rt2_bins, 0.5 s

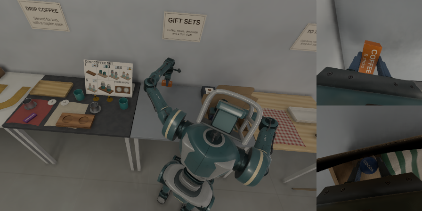R 489 52 32, 18 11 -98, 50 -86 0, 43. L 509 516 149, 0 0 -100, -93 -36 0, 41. Base. Camera -460 39 1058, 58 33 -75, 55 -84 5

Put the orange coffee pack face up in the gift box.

0 127 128 128 128 128 128 119 128 128 128 128 128 128 165 128 128 128
